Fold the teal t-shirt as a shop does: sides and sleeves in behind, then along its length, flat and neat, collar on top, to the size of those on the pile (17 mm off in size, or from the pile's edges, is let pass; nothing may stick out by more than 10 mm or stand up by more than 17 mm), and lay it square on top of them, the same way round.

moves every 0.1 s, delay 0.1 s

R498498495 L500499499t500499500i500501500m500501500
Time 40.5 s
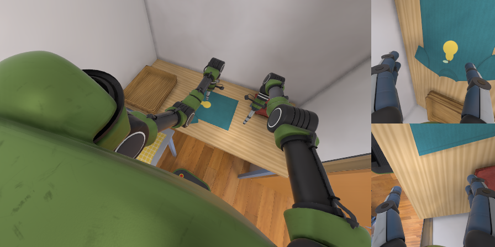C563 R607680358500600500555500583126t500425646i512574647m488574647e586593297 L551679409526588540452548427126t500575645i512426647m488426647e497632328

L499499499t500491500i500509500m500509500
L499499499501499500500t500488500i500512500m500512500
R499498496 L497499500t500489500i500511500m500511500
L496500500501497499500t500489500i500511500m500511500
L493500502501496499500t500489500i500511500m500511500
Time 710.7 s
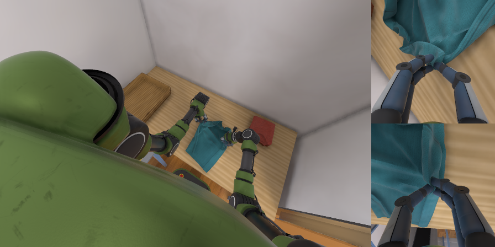C563 R574717321500600506591502459000t500492646i512504647m488505648e560656230 L535714364543590494411542483000t500508646i512494647m488495648e478653299

hold
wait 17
R500498500499499499500 L499499500
R502496500499497498500 L498499501
R504495501498496497500 L496498502501500500500
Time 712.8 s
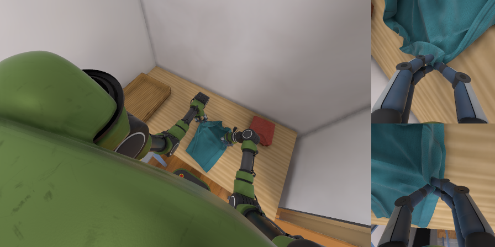C563 R574717322501600506592502460000t500492646i512504647m488505648e560656230 L535714364543590494411542483000t500508646i512494647m488495648e478653299

R507493501498493496500 L494498503
R509491502497491494500 L492498504501501499500
R511489502496489493500 L491498506501501499500
R512488503496489492500 L491497506502501499500
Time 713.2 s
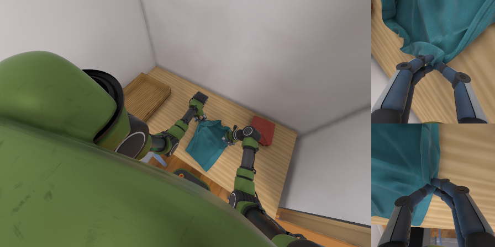C563 R576715322506600504595496468000t500492646i512504647m488505648e560655232 L533714365544590495411543484000t500508646i512494647m488495648e477653299

R512488503495488491500 L490497507
R513489503495488491500 L490497507502501500500
R513491503496487491500 L489498507
R514493502497487492500 L490499507502501500500
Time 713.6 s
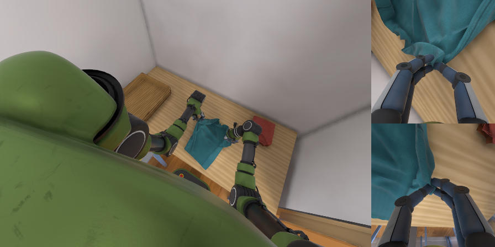C563 R581711323516599499597484483000t500492646i512504647m488505648e562654238 L530713368544589496411543485000t500508646i512494647m488495648e476653299

R515496502498486492500 L490500506
R515498501499486492500 L490501506502501501500
R516501500500486492500 L490502506
R516502500501486492500 L490503506501502501500
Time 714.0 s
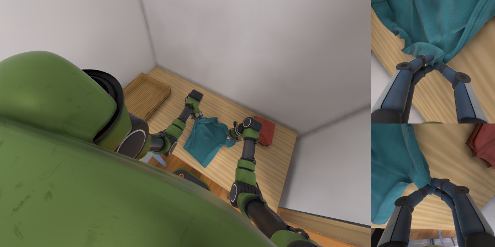C563 R587710324525597501597475499000t500493646i512504647m488505648e563653241 L527713371544590497411543487000t500508646i512494647m488495648e475653299

R516503500501486493500 L490504506501502501500
R516504500501486493500 L490504507502502501500
R516505499500486493500 L490505507
R516508498500486494500 L490506506502501501500
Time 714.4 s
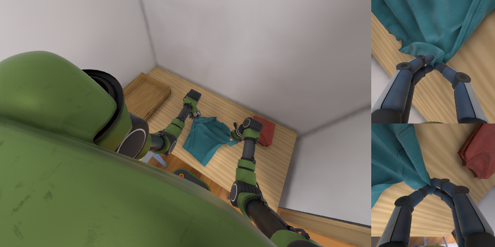C563 R593711325533594507593467515000t500493646i512504647m488505648e563653241 L523715373543590497410543490000t500508646i512494647m488495648e475653300

R516510497500487496500 L490507506501500502500
R516513496501487498500 L489508506501500502500
R515513496501488499500 L490508506501500502500
R513514495500489500500 L491509505501500502500
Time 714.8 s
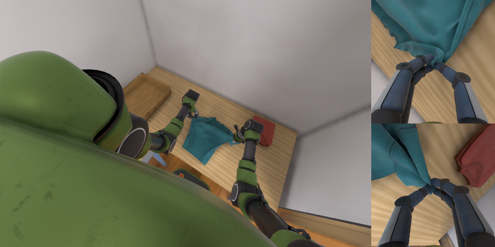C563 R598715324535593513588462530000t500493646i512504647m488505648e564653241 L520718376541591498409541490000t500508646i512494647m488495648e475653301

R510511496500491500500 L493507504
R508509496500493500500 L494505502501499502500
R505505497500495500500 L496503501
R503503498
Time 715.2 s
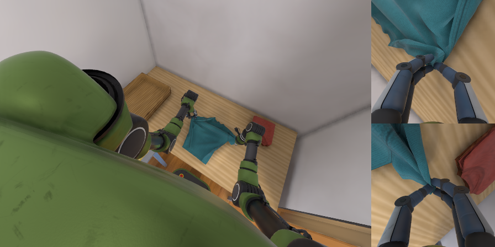C563 R602719323534593517584462539000t500493646i512504647m488505648e565652241 L517720377540592499409539490000t500508646i512494647m488495648e474652302

L499500500
L499500500
hold
hold
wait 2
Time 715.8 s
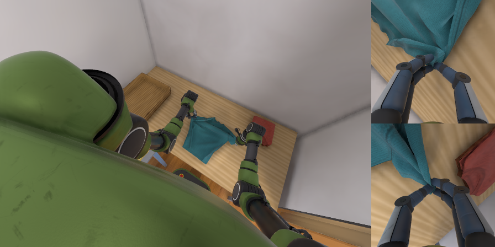C563 R602720323533593517584463540000t500493646i512504647m488505648e565652241 L517721378539592499408539490000t500507646i512494647m488495648e474652302

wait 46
R500500499 L499499499
R501501500 L498500498500500501500
R501503502499501501500 L496503496500500502500
R501505504499502502500 L495506495500500503500
R501507505499502502500 L494508494500500504500
R501508506499502502500 L494508494501500505500
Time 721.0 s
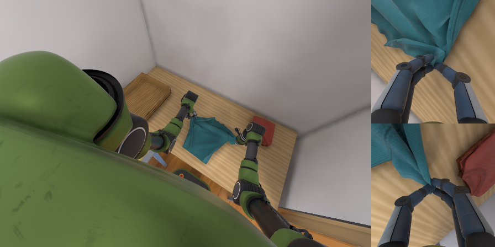C563 R603721324532593515585464540000t500493646i512504647m488505648e566651244 L516722377537593499408537490000t500507646i512494647m488495648e474653301

R501509506498502503500 L493508494501500505500
R501509505 L493508494501500505500
R502509505499502503500 L493508494501500505500
R501510505499502503500 L493508494502500505500
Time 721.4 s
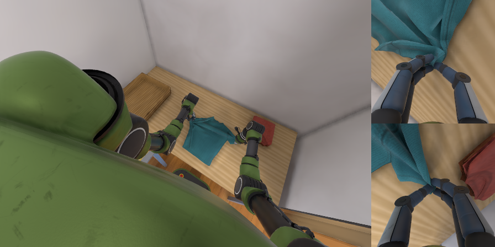C563 R603724326530594513586467538000t500493646i512504647m488505648e568650247 L514725375532595500406532490000t500508646i512494647m488495648e474653300

R501509505499502503500 L493508494502499506500
R501509504499502503500 L493508494502499506500
R501506503 L495506495
R501504502 L496504497
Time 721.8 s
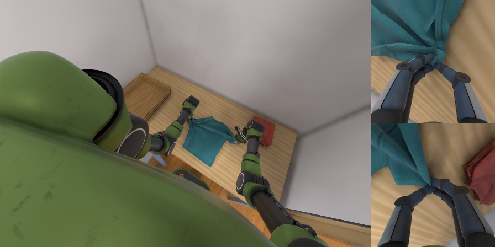C563 R603728328527596511588471537000t500493646i512504647m488505648e570648251 L511728373526596502404526490000t500508646i512494647m488495648e474653299

L498502498500500501500
R500500500
R500499499500500500500
hold
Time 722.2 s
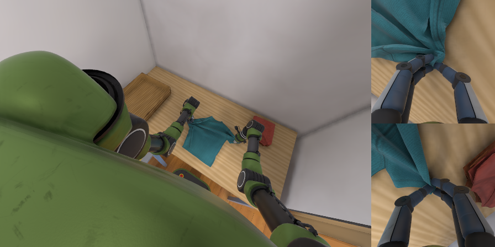C563 R603729329526596511589472536000t500493646i512504647m488505648e571647253 L510729373524597502404524490000t500508646i512493647m488495648e474653298

hold
R501498500t500521488i500485492m500482490 L499500499t500477487i500517491m500518491
R502497500t500507495i500498497m500496496 L497499499t500492494i500504496m500504496
R503496500t500490499i500513499m500512498 L496498499t500510499i500489499m500488499
R503496500t500484500i500518500m500517499 L496498499t500516499i500484499m500483499
R503496500t500482501i500519501m500518500 L496498499t500518500i500484500m500482500
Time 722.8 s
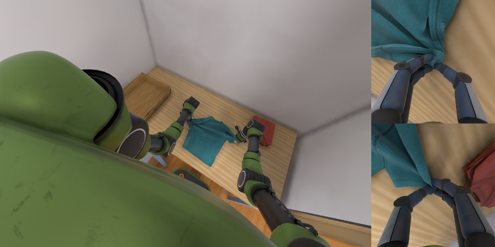C563 R604728329526596511589472536004t500489644i512510645m488510646e571647253 L509729373524597502404524490005t500511645i512488646m488490646e474654298

R503497501i500511501m500511500 L496499498t500511500i500488500m500489500
R503498501t500496500i500504500m500504500 L496500498t500504500i500496500m500496500
R503498501t500501500 L496500499i500500501
R503496500i500499500m500499500 L496498499t500499500
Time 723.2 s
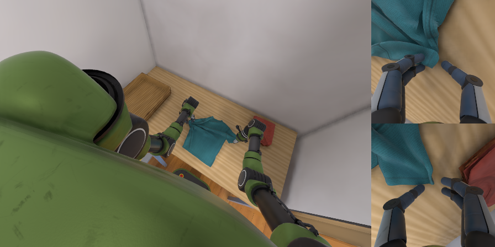C563 R605728330526596511589472536032t500474645i512524646m488524646e572646254 L508729372524597502404524490032t500525645i512475646m488477646e473654297

R503492500 L495495500i500502500
R503488500 L495490500
R502484500 L494485500
R501481500 L495482500
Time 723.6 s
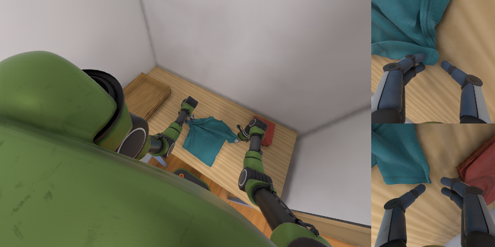C563 R606726330526596511589472536030t500476645i512523646m488523646e572646254 L507728373524597502404524490031t500524645i512477647m488477646e473654297

R500479499 L496480501
R500480499 L497480501
R500482499 L497481501
R500485499 L497484501
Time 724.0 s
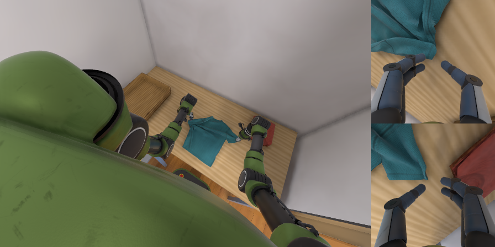C563 R607718330526596511589472536030t500476645i512523646m488523646e572647253 L505721373524597502404524490030t500524645i512477646m488477646e472654296

R500489499 L498488501
R500493499
hold
hold
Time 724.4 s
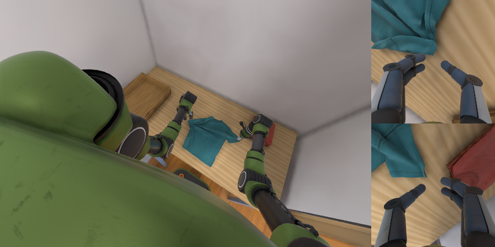C563 R607715330526596511589472536030t500476645i512523646m488523646e572647252 L505717374524597502404524490030t500524645i512477646m488477646e472654296

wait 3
R498500498 L501499499
R496500497500501500500 L503499499
R492499493501502500500 L507498498500499499500
R487499490502503500500 L511498497500498498500
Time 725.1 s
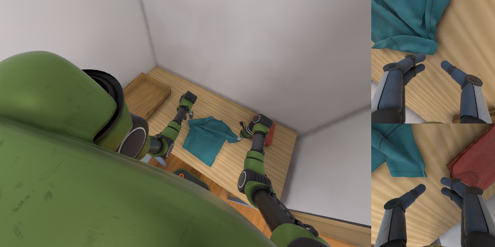C563 R606715330526596510589472536030t500476645i512523646m488523646e571648251 L505717374524597502404524490030t500524645i512477646m488477646e472654296

R479499484503504500500 L517498495499497497500
R473500479504505499500 L523497494499497496500
R467500474504507499500 L529497493499496495500
R464500472504508499500 L532497493499495495500
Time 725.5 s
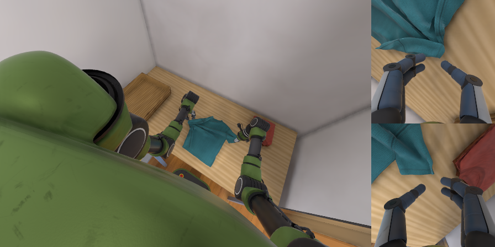C563 R600715326527596512590471531030t500476645i512523646m488523646e567651245 L511717373527596502405527487030t500524645i512477646m488477646e473654296

R462500471505508499500 L534497493499495494500
R461500471505508499500 L534497494499495494500
R462500472505508500500 L534497493499495494500
R463500474505508500500 L535497491499495494500
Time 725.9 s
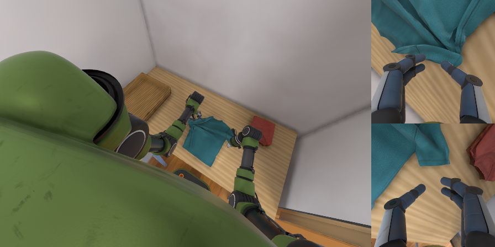C563 R587715316530594515592468521030t500476645i512523646m488523646e559656230 L522716371533594503408533481030t500524645i512477646m488477646e476653298

R466500477504507500500 L536498489499496495500
R468501480503505499500 L538498488499497496500
R471502484502503500500 L539499487499498497500
R473502487 L541500484
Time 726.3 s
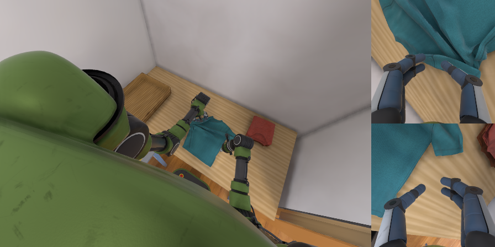C563 R575715309532593517593466511030t500476645i512523646m488523646e555657217 L535715368538592504411538476030t500524645i512477646m488477646e479652300

R475502490 L542501482
R476502493 L543501482
R477503494 L543502481
R478503494 L543502481
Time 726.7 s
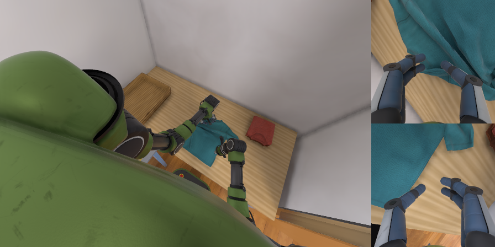C563 R566716305532593517594466510030t500476645i512523646m488523646e554657211 L550716362539592504411539475030t500524645i512477646m488477646e485651301

R478502495 L543502480
R478502495 L543501480
R479502495 L541501481
R481502495 L537501483
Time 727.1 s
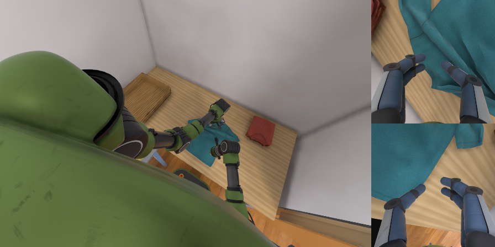C563 R558717304532593517594466510030t500476645i512523646m488523646e554657209 L565717356539592504411539475030t500524645i512477646m488477646e493647302

R484502496 L530501486
R487501497 L523500489
R492501498 L514500493
R495500499 L508499496
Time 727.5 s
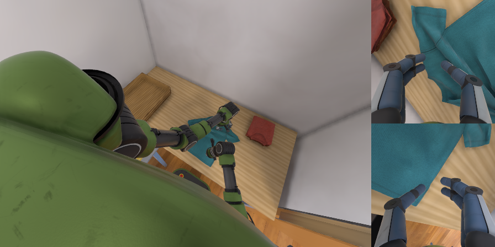C563 R552718302532593517594466510030t500476645i512523646m488523646e554657208 L576717350539592504411539475030t500524645i512477646m488477646e501644303

hold
hold
hold
B501501500
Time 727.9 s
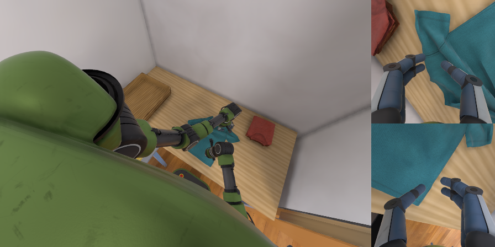C563 R551718302532593517594466510030t500476645i512523646m488523646e554657208 L579717350539592504411539475030t500524645i512477646m488477646e502643303

B504508500
B511522499
R498500501 L498500501 B519535499
B523544499
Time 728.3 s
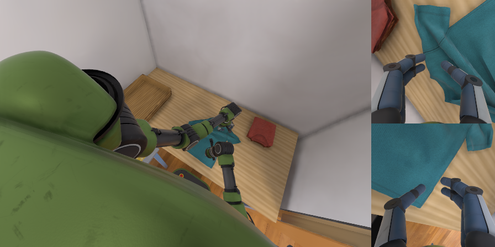C563 R550718304531593518594467510030t500476645i512523646m488523646e553657210 L578717352539592504411539475030t500524645i512477646m488477646e501643305

B524545499
L499500501500500500500 B521540499
B514527499
R502498493501500500500 L503497493 B506511500
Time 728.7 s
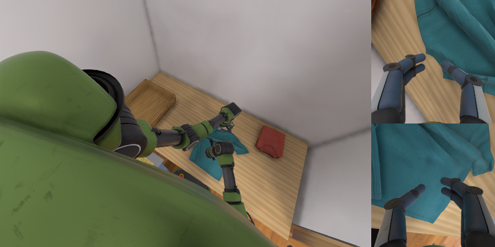C564 R552718301532593516594466510030t500476645i512523646m488523646e557657203 L580718348540592503412539474030t500524645i512477646m488477646e505643299

R503498492
hold
hold
hold
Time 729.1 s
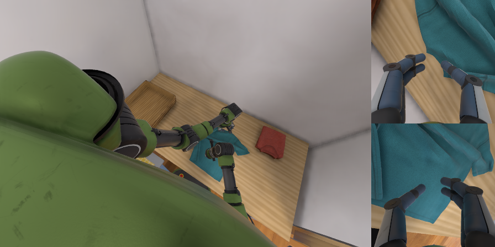C563 R551718303532593518594466510030t500476645i512523646m488523646e553657209 L578717350539592504411539475030t500524645i512477646m488477646e501643305

hold
hold
hold
hold
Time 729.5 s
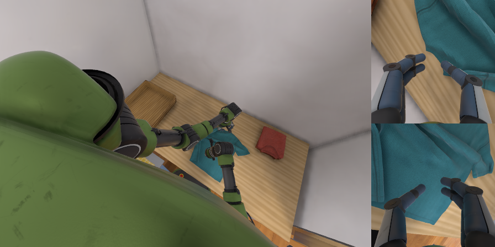C563 R552718302532593517594466510030t500476645i512523646m488523646e555657207 L579718349539592504411539475030t500524645i512477646m488477646e503643302

hold
hold
hold
hold
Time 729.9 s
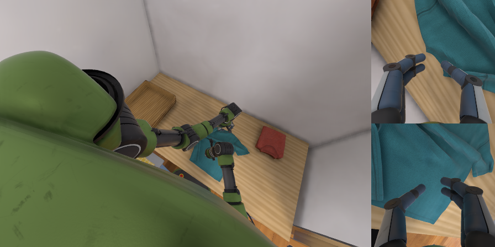C563 R551718302532593517594466510030t500476645i512523646m488523646e554657208 L579717350539592504411539475030t500524645i512477646m488477646e502643304

R499502500 L499502500
R499505499500500501500 L499504500500500501500
R499509499500500502500 L498509500500500502500
R499513499500500503500 L498513500499500503500
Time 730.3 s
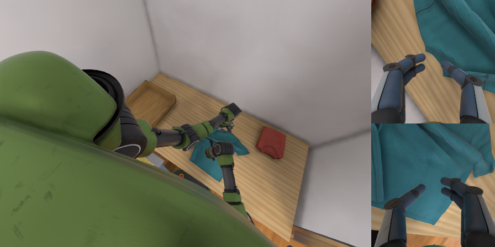C563 R551719302531594517594467510030t500476645i512523646m488523646e554657208 L579719350538592504411538475030t500524645i512477646m488477646e503643304

R498516500500500503500 L498516500499499503500
R498517500499499503500 L498517501499499503500
R499517500 L498517501499500504500
R499517500500500502500 L498516500499500504500
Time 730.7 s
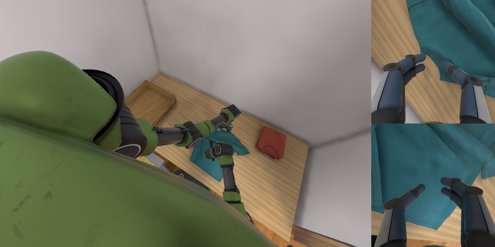C563 R551724302528595517595470510030t500476645i512523646m488523646e554657209 L578724350535594503410535474030t500524645i512477646m488477646e506640306

R499514499500500502500 L499513499
R499510499 L499509499500500502500
L500504499500500501500
hold
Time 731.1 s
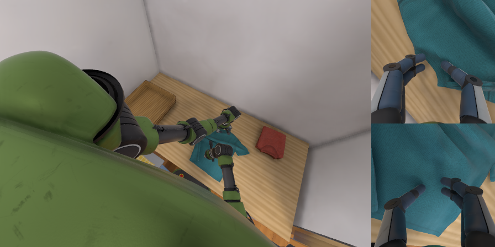C563 R551729302526595517595472511030t500476645i512523646m488523646e554657210 L578729350532595502409531474030t500524645i512477646m488477646e510637308

hold
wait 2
L499500500
R500500499
hold
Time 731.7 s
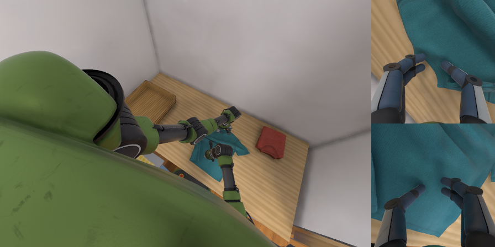C563 R551729302526595517595472511030t500476645i512523646m488523646e554657210 L578729350532595502409531473030t500524645i512477646m488477646e511636309

L500500499
R499500500 L500501499
L500501499
hold
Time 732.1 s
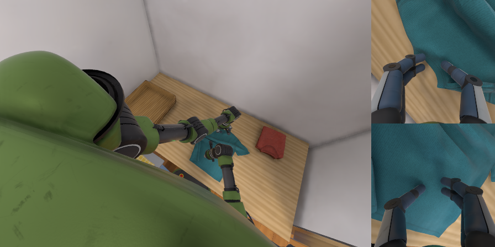C563 R551730302526595517595472511030t500476645i512523646m488523646e554657210 L578730350532595502409531473030t500524645i512477646m488477646e512635309

hold
R500500499 Lt500500501
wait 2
R499500499 L499501499
R498500497t500499500 Lt500501500
R497501495 Lt500502500
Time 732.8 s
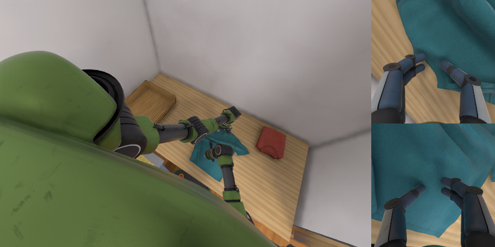C563 R551730302526595517595472511030t500476645i512523646m488523646e554657210 L578730350531595502409531473029t500523646i512477646m488477646e512635310

R496501493
R495501492t500499501
R494502491 L499500499
R494502491 Lt500503501
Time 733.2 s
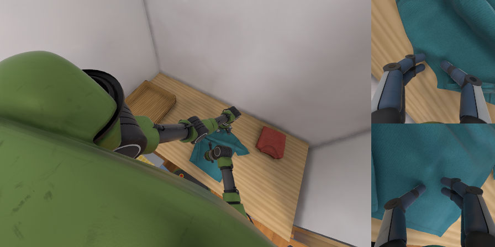C563 R550730300526595517595472511029t500477645i512523646m488523646e554657208 L578730350531595502409531473029t500523645i512477646m488477646e512635310

R494503491t500497501
R494503490
R494503490t500495501 L499501499
R494503489
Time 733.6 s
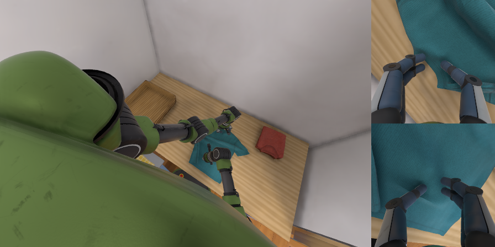C563 R548730298526595517595472511027t500479645i512523646m488523646e554657206 L578730350532595502409531473030t500524645i512477646m488477646e512635310

R494503490t500493502
R494503489
R494503489t500492502 Lt500503501
R494504489t500491502
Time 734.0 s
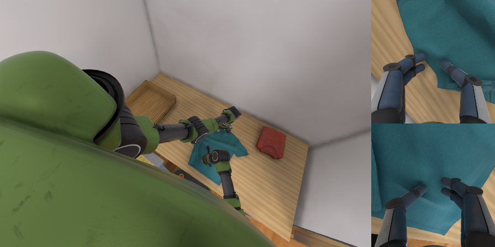C563 R546730295526595517596472510027t500479645i512523646m488523646e555656203 L578730350532595502409531473030t500524645i512477646m488477646e512635310

R494504489 L499500499
R494504489t500490502
R494504490
R495504491t500489503 L499501499
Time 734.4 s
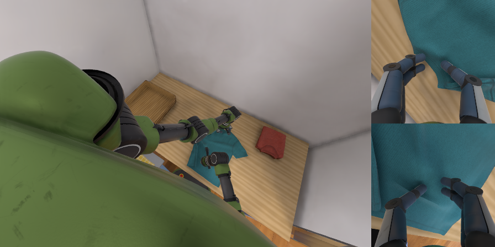C563 R544730292526595517596472510027t500479645i512523646m488523646e555656200 L578730350532595502409531473030t500524646i512477646m488477646e512635310

R497503493t500489503
Rt500488503
hold
hold
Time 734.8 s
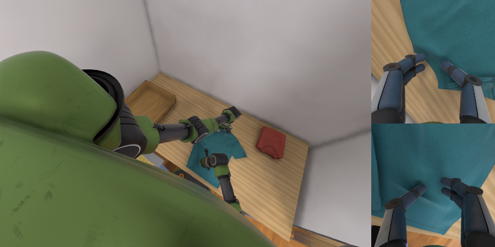C563 R543730291526595517596472510029t500477645i512523646m488523646e556656199 L578730350531595502409531473030t500524646i512477646m488477646e512635310

Rt500488502 L498500499
L498498499
L498494499502500499500
Rt500488503 L497490499503500498500
L496484498505500497500t500501500
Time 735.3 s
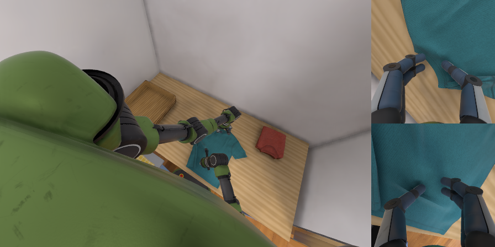C563 R543730290525595517596473510030t500476645i512523646m488523646e556656198 L578729350532595503409531474032t500526646i512477646m488477646e511636309

L493481498506499496500t500498499
L489481497505493496500
L485484497503487497500
L482488497501482497500
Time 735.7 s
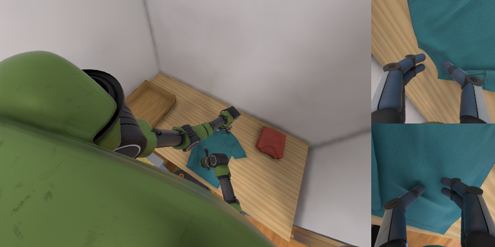C563 R543730290525595517596473510030t500476646i512523646m488523646e556656199 L576723350536593510411537472031t500525645i512477646m488477646e503643303

R499505498 L480492497500480498500
L478494496500479498500
L476495496500480498500
L475496496500480497500
